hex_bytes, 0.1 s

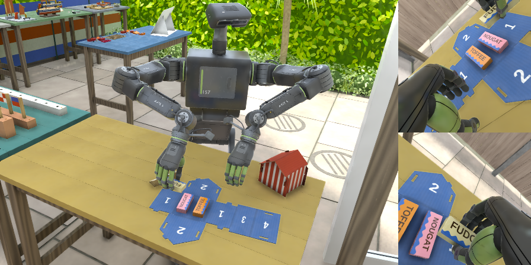R -53 696 964, 1 100 0, -44 0 -90, 31, tips 15 25 124, 21 70 125, 4 70 125, -13 70 121, -28 68 109. L 160 699 1017, 0 100 0, 52 -1 85, 47, tips 15 -16 124, 21 -78 126, 4 -78 125, -13 -78 122, -28 -81 109. Base. Camera 1578, 2 46 89, 100 -5 0

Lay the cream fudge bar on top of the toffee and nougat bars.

800800800800800800D5C80080080080080080080080080080080080080080080080080080080080080081F80080080080080080080080080080080080080080080082B7E7869
